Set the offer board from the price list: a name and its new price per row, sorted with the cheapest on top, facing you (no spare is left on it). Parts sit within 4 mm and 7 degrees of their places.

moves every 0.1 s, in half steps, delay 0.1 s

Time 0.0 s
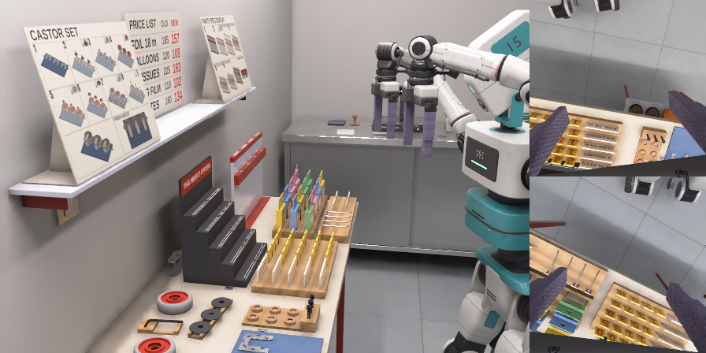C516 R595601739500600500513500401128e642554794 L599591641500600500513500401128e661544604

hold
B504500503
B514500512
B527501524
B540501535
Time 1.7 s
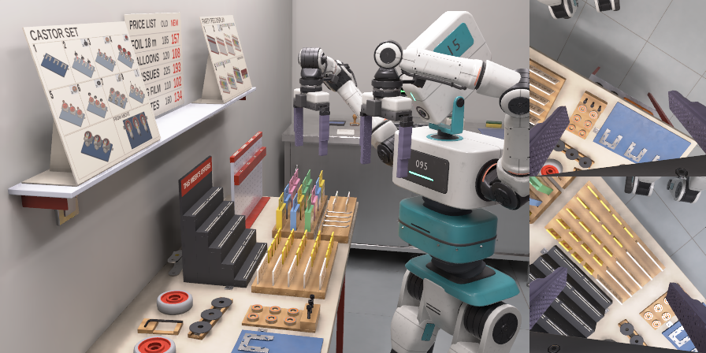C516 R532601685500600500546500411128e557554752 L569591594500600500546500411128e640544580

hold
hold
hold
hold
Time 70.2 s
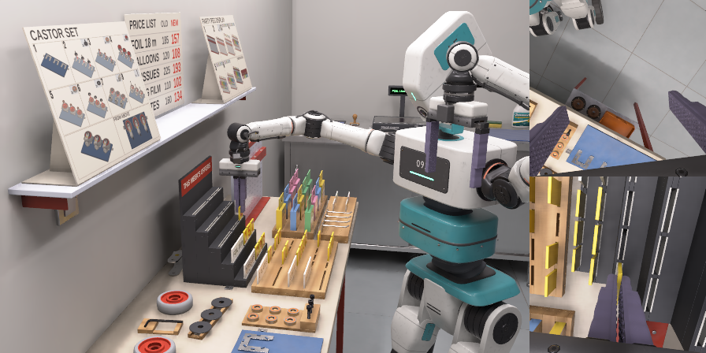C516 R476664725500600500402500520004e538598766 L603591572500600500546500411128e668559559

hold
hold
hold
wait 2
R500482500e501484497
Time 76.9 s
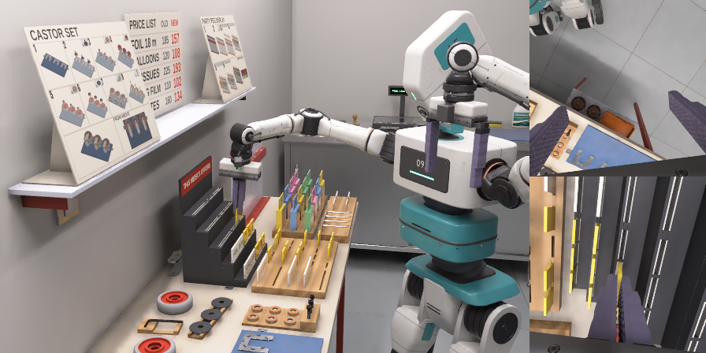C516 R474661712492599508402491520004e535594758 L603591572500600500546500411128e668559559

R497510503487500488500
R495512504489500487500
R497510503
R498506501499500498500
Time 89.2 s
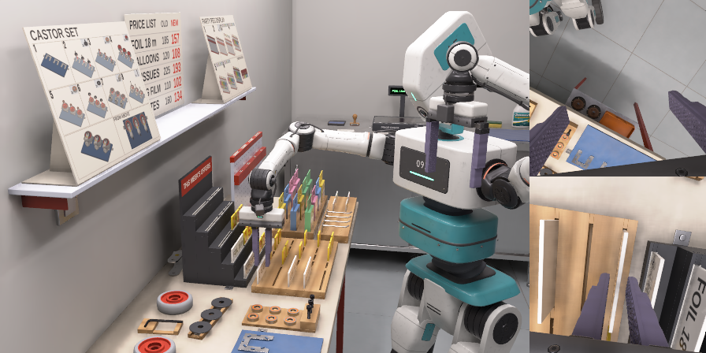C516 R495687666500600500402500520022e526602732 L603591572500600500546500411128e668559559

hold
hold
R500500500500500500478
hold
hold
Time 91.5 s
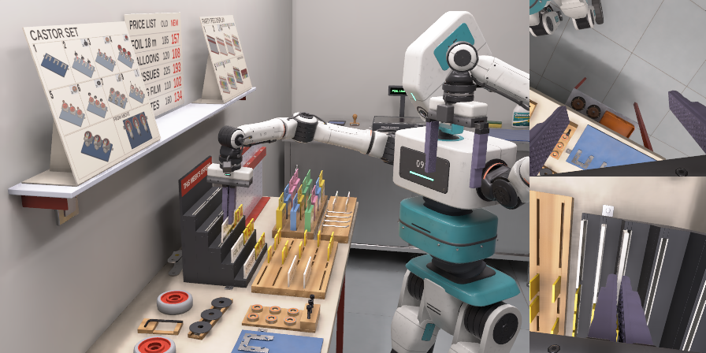C516 R467657678493600505402492520004e527593725 L603591572500600500546500411128e668559559

hold
hold
hold
R500508500
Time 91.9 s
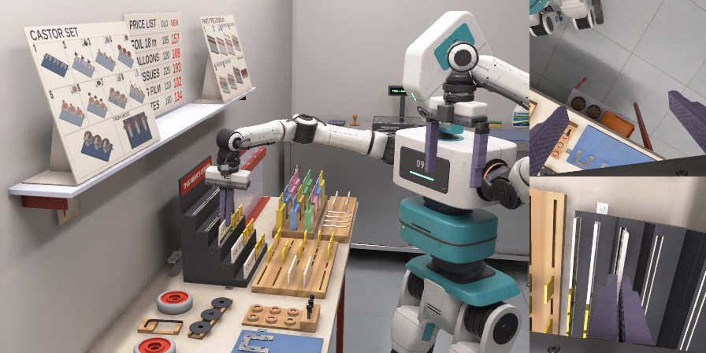C516 R467658678493600506402492520004e527593725 L603591572500600500546500411128e668559559

R502514499
R506512493
R508508488500498500500
R504508492497498497500
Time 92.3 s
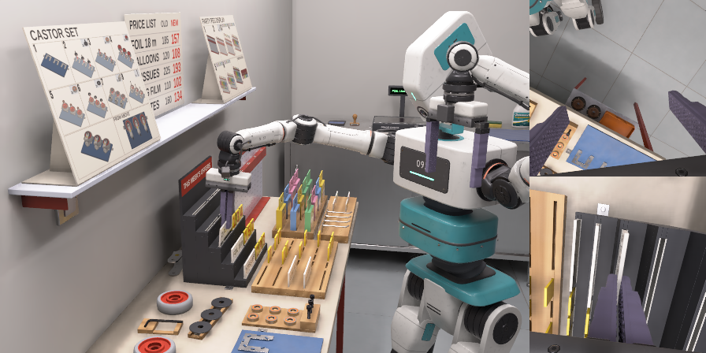C516 R467660678492599506402491520004e527594726 L603591572500600500546500411128e668559559

R501510497493498492500
R498514501491500488500
R497512503493500488500
R496510501495500491500
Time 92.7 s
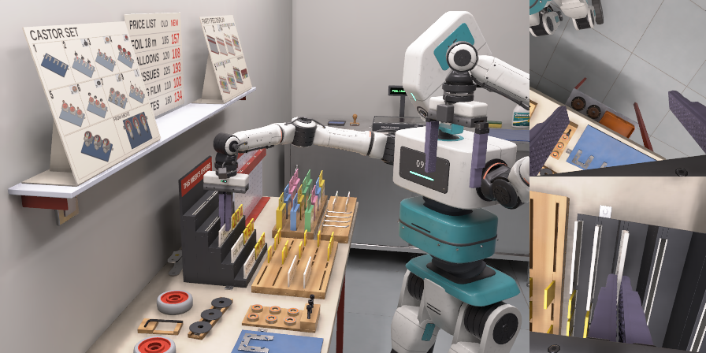C516 R466662678499600501402499520004e526597724 L603591572500600500546500411128e668559559

R498508501
R500504500
hold
hold
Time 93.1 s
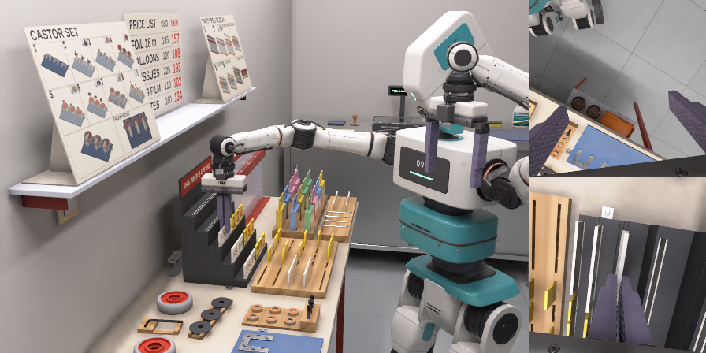C516 R466664678500600500402500520004e526597724 L603591572500600500546500411128e668559559

R500500500500500500518
hold
hold
hold
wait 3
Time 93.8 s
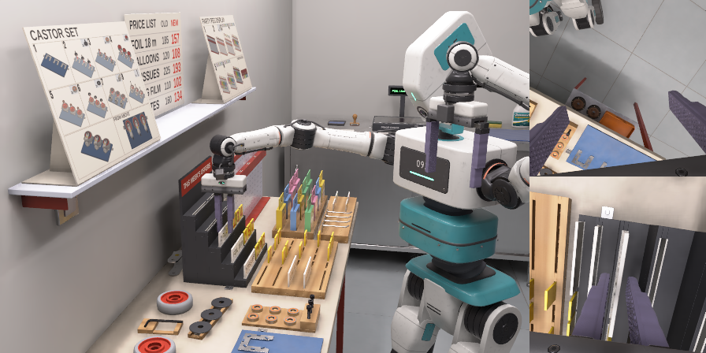C516 R466663678500600500402500520022e526597724 L603591572500600500546500411128e668559559

hold
hold
R500482500
R498466501
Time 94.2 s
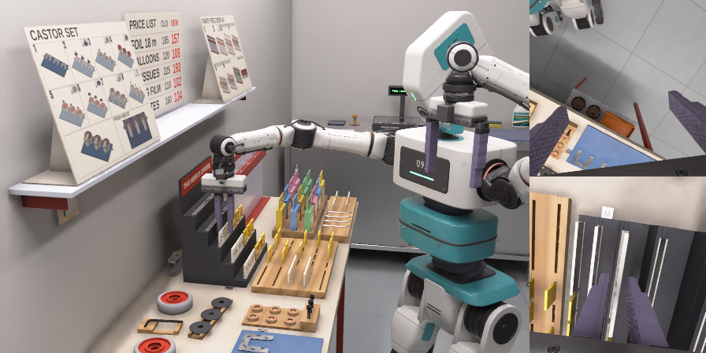C516 R466663678500600500402500520022e526597724 L603591572500600500546500411128e668559559

R498460501
R503468503
R526480514e505478541
R552494530498500501500e509476586
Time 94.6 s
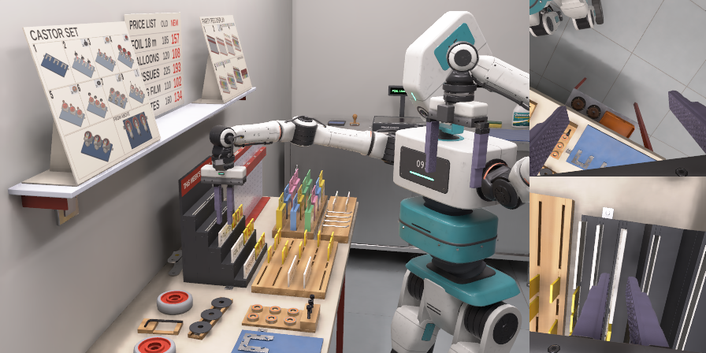C516 R467655679500600500402500520022e527593726 L603591572500600500546500411128e668559559

R570506549496500500500e515492614
R579516558494500500500e526504625
R583522563492500501500
R586526564491500499500
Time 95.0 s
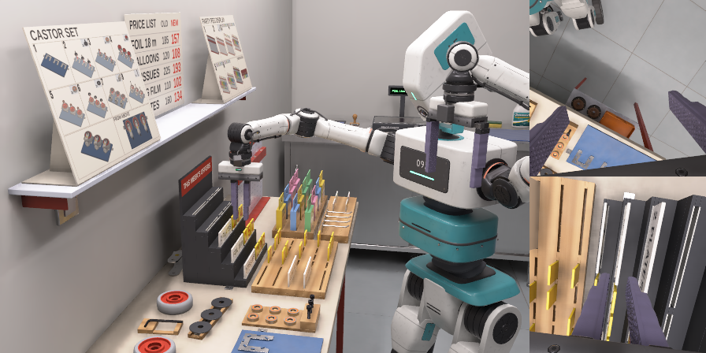C516 R483657689498600496402499520022e533593753 L603591572500600500546500411128e668559559

R585528566491500499500
R584530565491500499500
R582530565491500499500
R582532565491500499500
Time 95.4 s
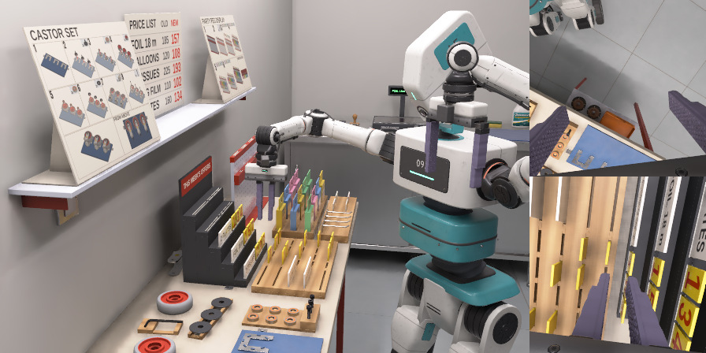C516 R501663703497599489402499520022e546600776 L603591572500600500546500411128e668559559

R582536565491500499500
R580538566491500499500
R577542563494500500500
R573546558494500500500e602548549
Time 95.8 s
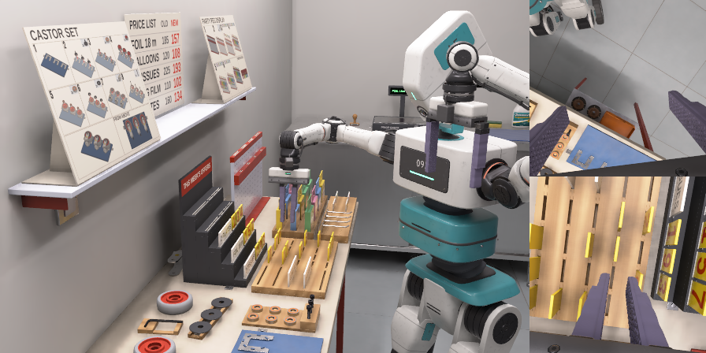C516 R519671718496598482402499520022e567611793 L603591572500600500546500411128e668559559

R557540545e586544536
R540532532
R522518518499500498500
R508506505
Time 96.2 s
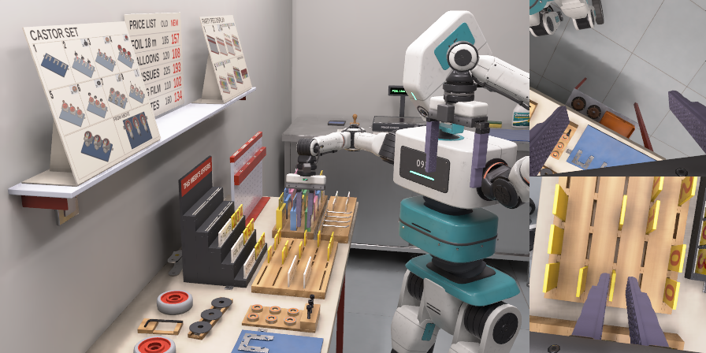C516 R530679727495598480402499520022e582618798 L603591572500600500546500411128e668559559

hold
hold
R498520501502500499500
R499540503
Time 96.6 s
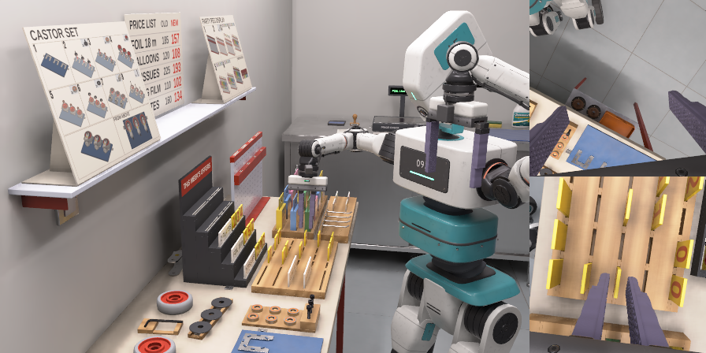C516 R531680727496598479402500520022e581618798 L603591572500600500546500411128e668559559

R498540501
R500530500
R500518500
hold
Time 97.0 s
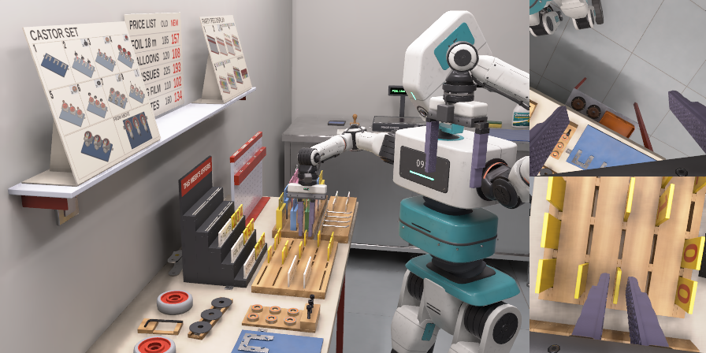C516 R531688727496598480402500520022e581617798 L603591572500600500546500411128e668559559

hold
R500498500500500500478
hold
R500500500
hold
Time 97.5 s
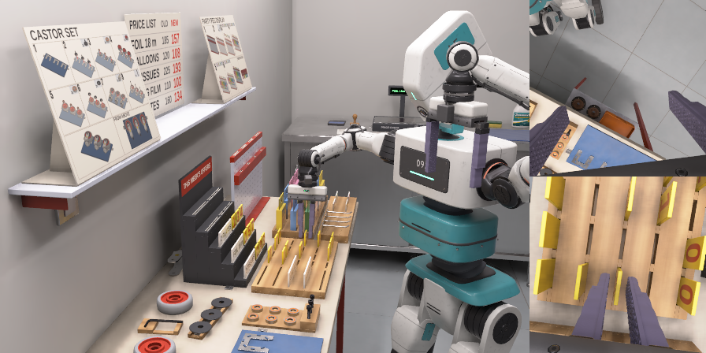C516 R531688727496598480402500520018e581617798 L603591572500600500546500411128e668559559

hold
hold
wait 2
R500478500
R498450501
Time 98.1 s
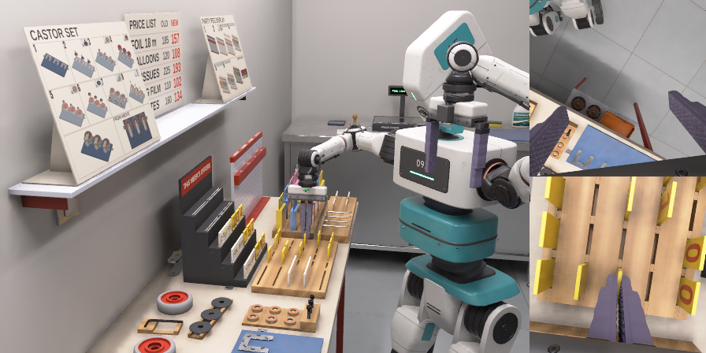C516 R531688727496598480402500520004e581617798 L603591572500600500546500411128e668559559

R494426500
R485412501e478500491
R463412499503500501500e456488486
R440420495503500503500e441476479
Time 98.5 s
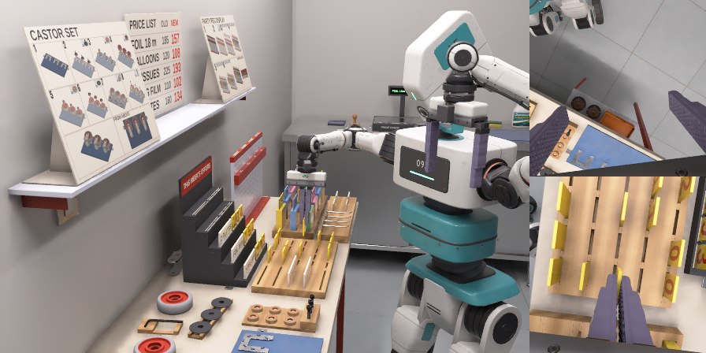C516 R528670727495598480402499520004e577616797 L603591572500600500546500411128e668559559

R424432490505500502500
R413442490503500503500
R410450487504500505500
R407452486505500507500
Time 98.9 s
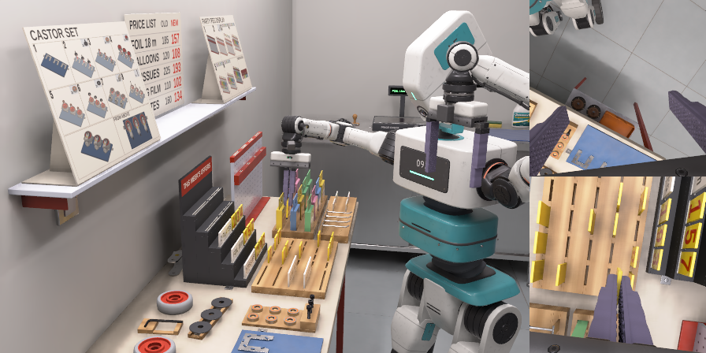C516 R511656725494598482402498520004e562608790 L603591572500600500546500411128e668559559

R404456489505502507500
R404458489504502505500
R403462492504500505500
R401466497
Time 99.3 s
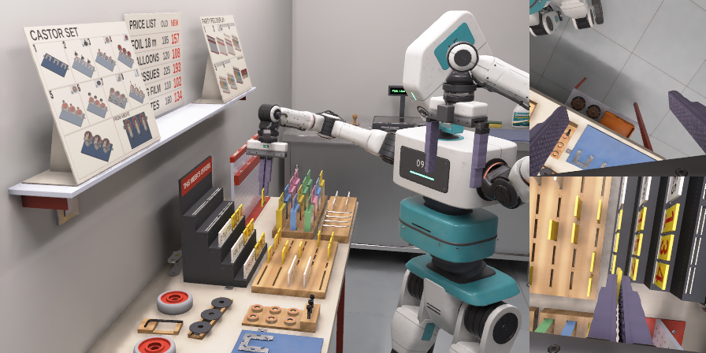C516 R490646723492599486402495520004e548599779 L603591572500600500546500411128e668559559

R401482505502500506500e458468445
R411500514
R434516518
R461528517
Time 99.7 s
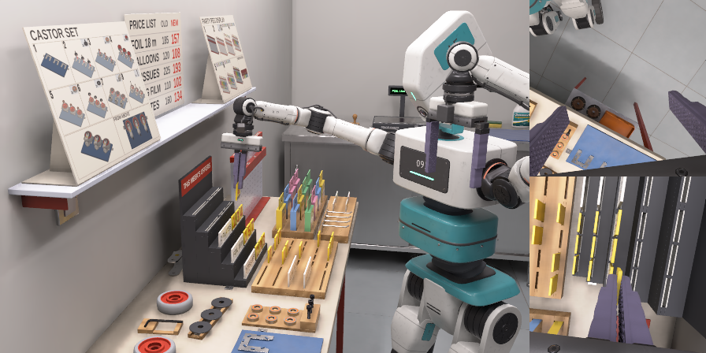C516 R470643724490599486402493520004e540595768 L603591572500600500546500411128e668559559

R482522509
hold
hold
R501500502
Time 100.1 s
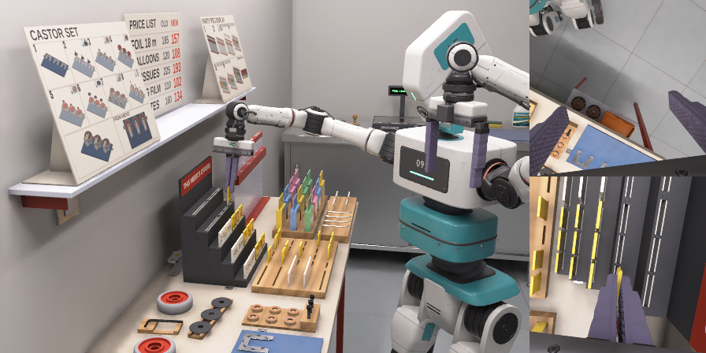C516 R467647725489598487402492520004e540595767 L603591572500600500546500411128e668559559

hold
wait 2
R501500502
hold
hold
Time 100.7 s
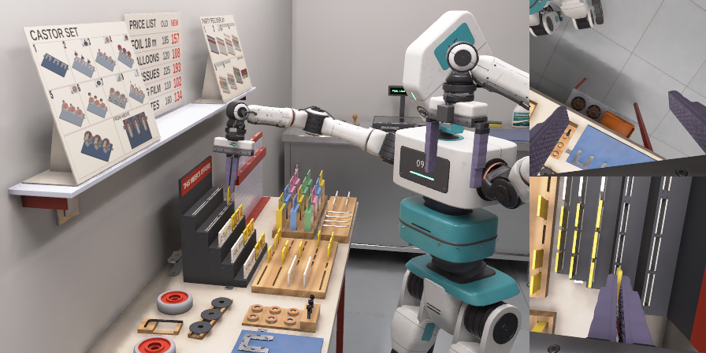C516 R467647726489599487402492520004e540595768 L603591572500600500546500411128e668559559

hold
R500508500
R502514499
R504512494
R507506489
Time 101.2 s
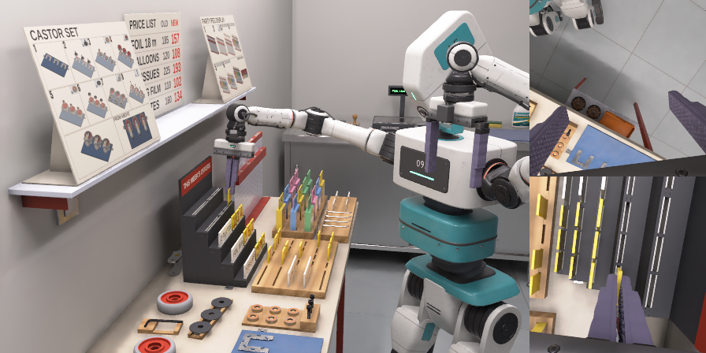C516 R467648726489599487402491520004e540596768 L603591572500600500546500411128e668559559

R505506492497500497500
R501508497491500493500
R499512503490500491500
R498514505491500493500
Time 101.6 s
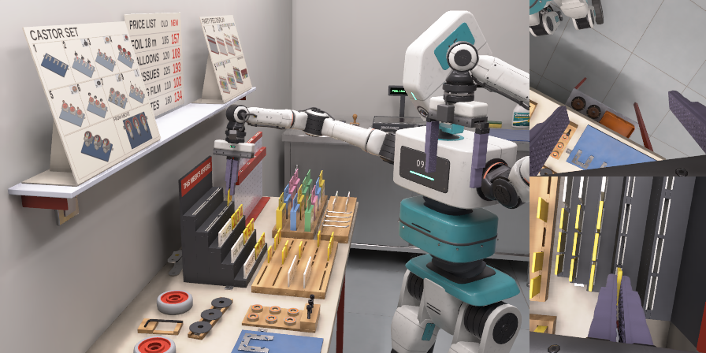C516 R467650725491598483402495521004e540597768 L603591572500600500546500411128e668559559

R499510503
R500506500
R500504500
hold
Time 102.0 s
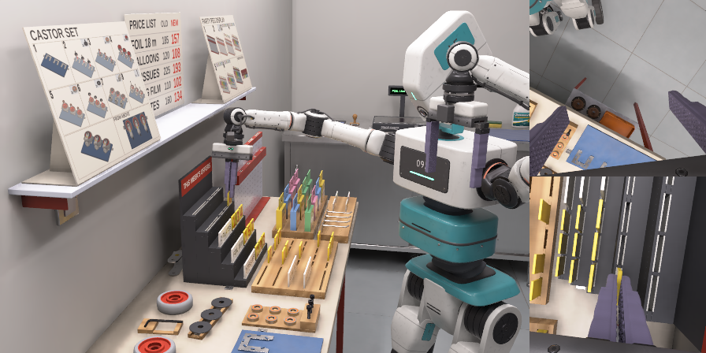C516 R467651726492598481402496521004e540598768 L603591572500600500546500411128e668559559

hold
hold
R500500500500500500518
hold
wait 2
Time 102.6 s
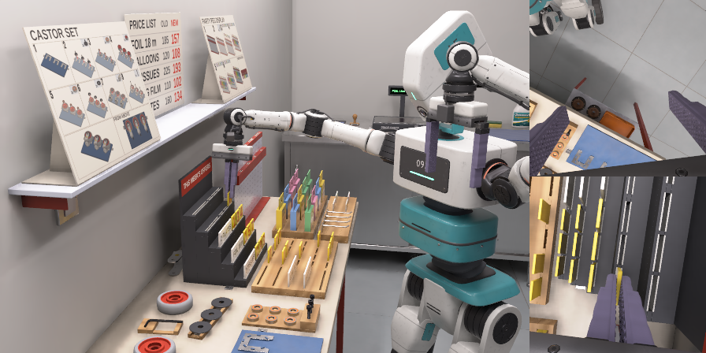C516 R467652726492598481402497521022e540598768 L603591572500600500546500411128e668559559

hold
hold
hold
hold
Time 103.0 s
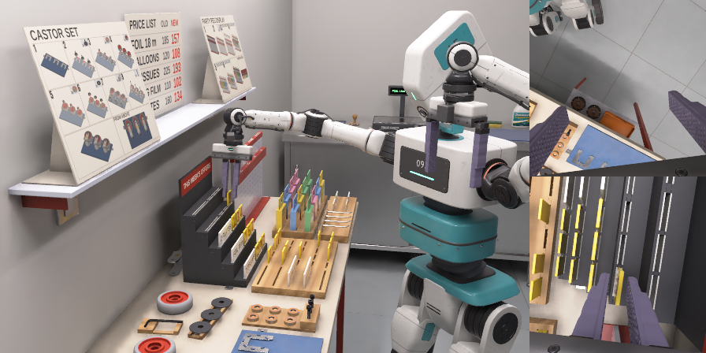C516 R467652726493598481402497521022e540598768 L603591572500600500546500411128e668559559

R500480500
R500462500
R498458501
R503466501
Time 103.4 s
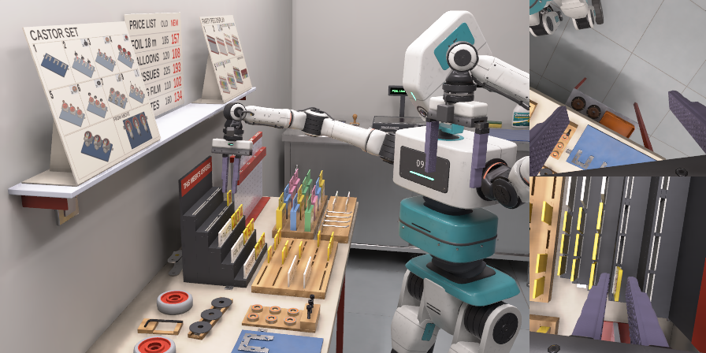C516 R466645726492598481402496521022e539596767 L603591572500600500546500411128e668559559

R526488501504500499500
R551510504507500497500
R570536510513500495500
R578554514519500495500
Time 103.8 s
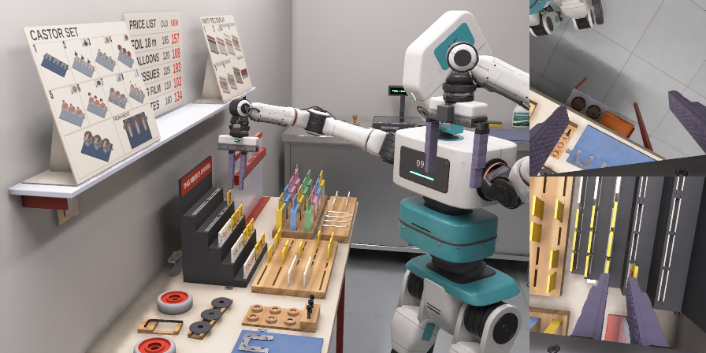C516 R479649727494599489402497520022e544597773 L603591572500600500546500411128e668559559

R580564515523500493500
R580566513524500491500
R576570514526500490500
R571572514524500491500e507506508
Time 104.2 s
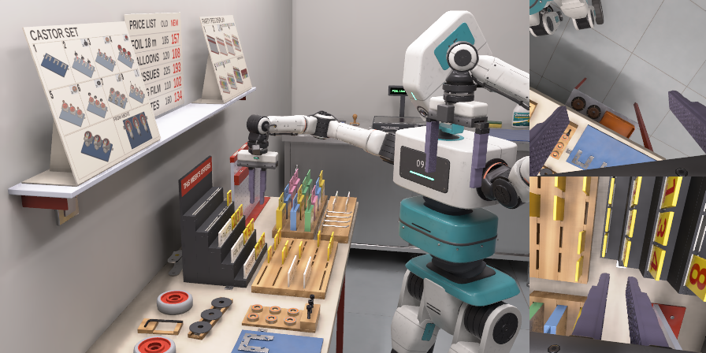C516 R494662730499600506402498520022e548602778 L603591572500600500546500411128e668559559

R567574513522500492500e504506505
R560570512519500493500
R546560508512500493500
R529544504
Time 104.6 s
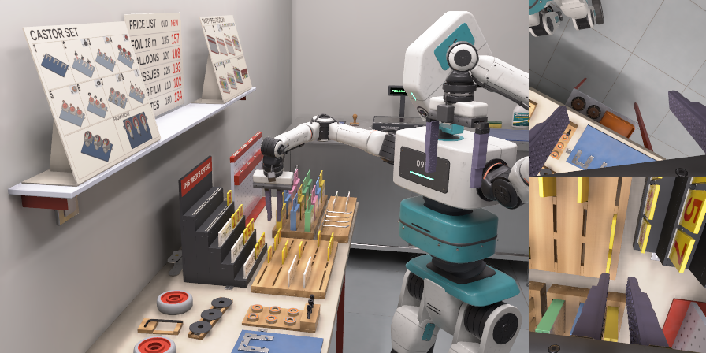C516 R507677733504598520402500520022e548604779 L603591572500600500546500411128e668559559

R513522501502500499500
R504506500
hold
hold
R500520500
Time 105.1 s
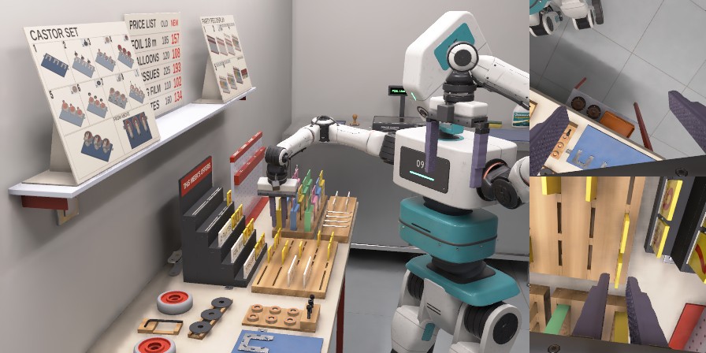C516 R508680733504598521402500520022e549605780 L603591572500600500546500411128e668559559

R500538500
R500538500
R499530498
R500516500498500501500
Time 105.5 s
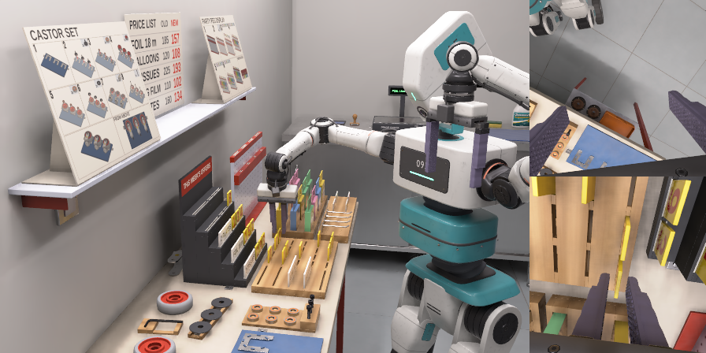C516 R508687733504598521402500520022e548606779 L603591572500600500546500411128e668559559

hold
R500500500
R499500498500500500478
hold
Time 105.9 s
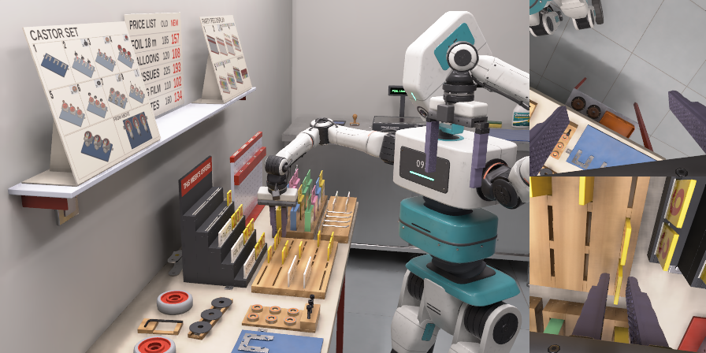C516 R508688733504598520402500520022e548606779 L603591572500600500546500411128e668559559

hold
hold
hold
hold
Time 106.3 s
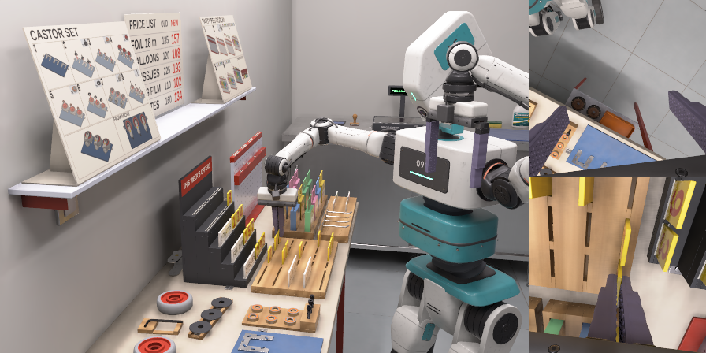C516 R508688733504598520402500520004e548606779 L603591572500600500546500411128e668559559

hold
hold
R498476501
R498450501
R494426500
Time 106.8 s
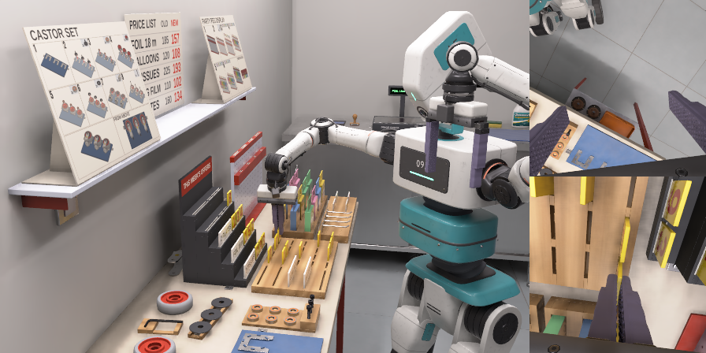C516 R508683733504598520402500520004e549606780 L603591572500600500546500411128e668559559

R487412500503500501500
R472410489
R457414476505500502500e468464461
R445424461506500504500e460456445
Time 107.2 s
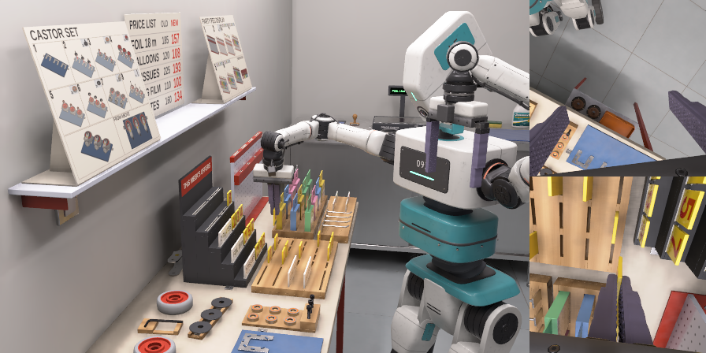C516 R502663730503598522402498520004e545600775 L603591572500600500546500411128e668559559

R437432451504500505500e458456434
R434440448504500505500
R430444445505500507500
R425448449505500507500
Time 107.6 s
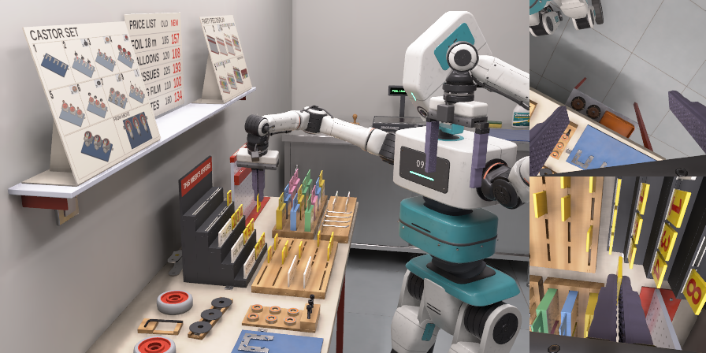C516 R488649719500597525402495520004e536591759 L603591572500600500546500411128e668559559

R420454457505500507500
R416474480
R417496501
R437518513
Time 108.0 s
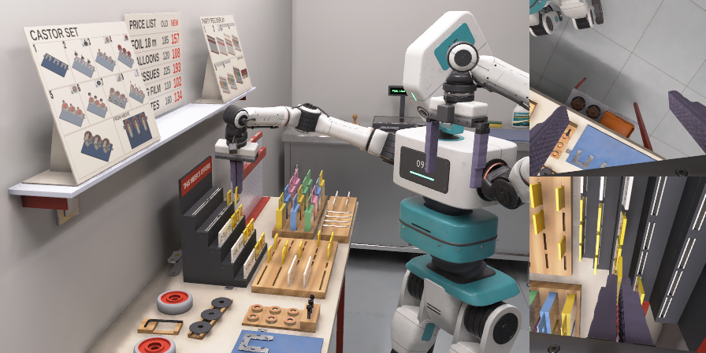C516 R470643713499596527402493521004e530589741 L603591572500600500546500411128e668559559

R461528515
R481520511
hold
hold
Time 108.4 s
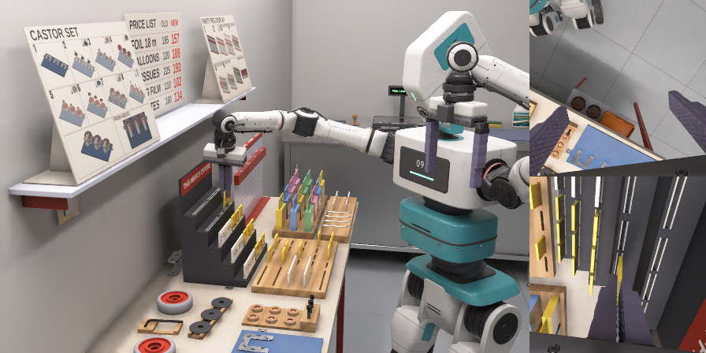C516 R465647715497596527402492520004e529591738 L603591572500600500546500411128e668559559

hold
R500508500
R502516499
R506512493
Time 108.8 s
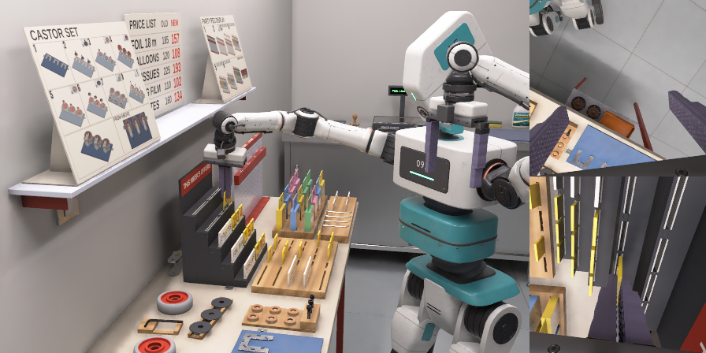C516 R465648715497596527402492520004e529591739 L603591572500600500546500411128e668559559

R507504491
R505504492495498498500
R503506497492498495500
R501510502492500495500
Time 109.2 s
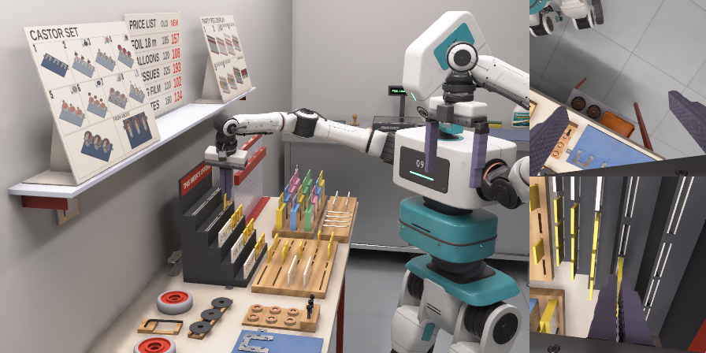C516 R465649715497597525402492520004e529592740 L603591572500600500546500411128e668559559

R500512504492500496500
R499512503
R501510502
hold
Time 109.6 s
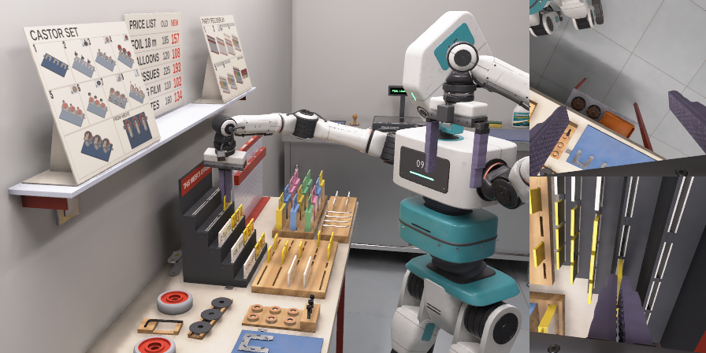C516 R465651715498598522402494520004e529593741 L603591572500600500546500411128e668559559

hold
hold
R500502500500500500518
hold
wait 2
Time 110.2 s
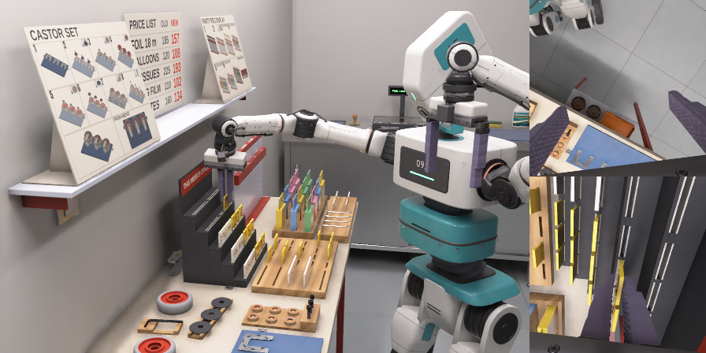C516 R465652715498598522402493520022e529593741 L603591572500600500546500411128e668559559

hold
hold
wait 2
R500480500
R498462501
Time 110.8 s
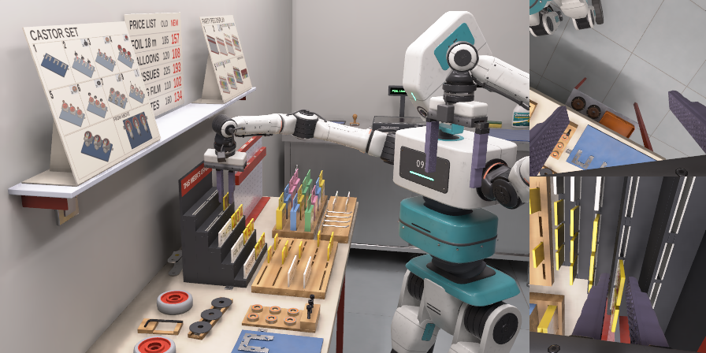C516 R465650716498598522402494520022e529592741 L603591572500600500546500411128e668559559

R498458501
R504466499
R525484493497500499500
R549504488
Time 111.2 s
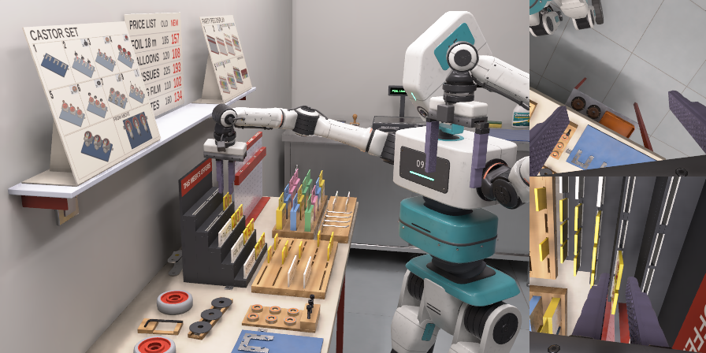C516 R467643715498598521402494520022e530590742 L603591572500600500546500411128e668559559

R565526486496500500500
R575542483491500499500e519512568
R580552481489500498500
R580556481489500498500
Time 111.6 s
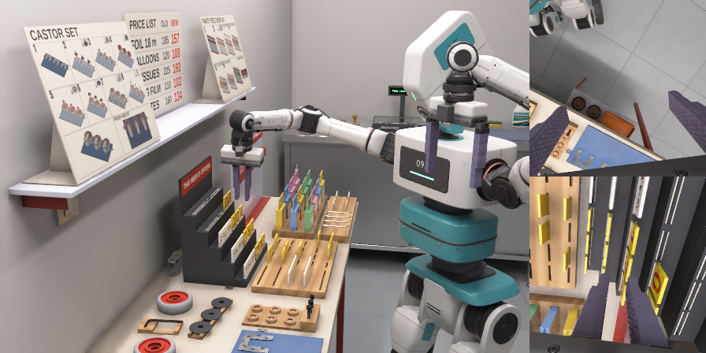C516 R482651711498599516402494520022e534592756 L603591572500600500546500411128e668559559

R578560481488500496500
R577562482486500497500
R575562483486500497500
R573564483488500496500
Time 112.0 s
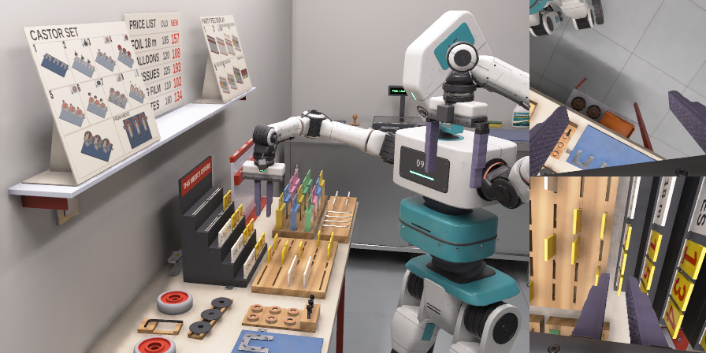C516 R499664707498600507402497520022e539599767 L603591572500600500546500411128e668559559

R566566484490500497500
R560564484490500497500
R545552489
R529538493
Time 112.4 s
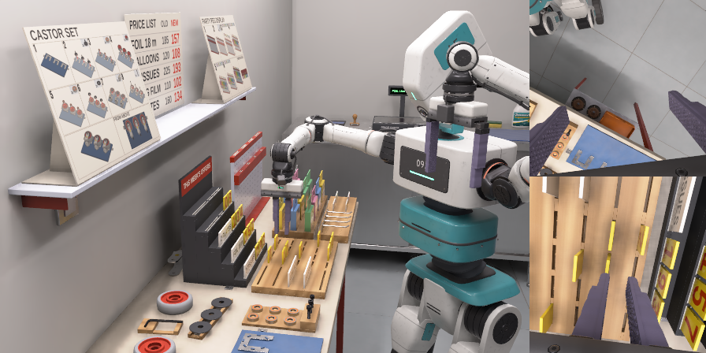C516 R512678704500600501402500520022e542604772 L603591572500600500546500411128e668559559

R515520494
hold
hold
hold
hold
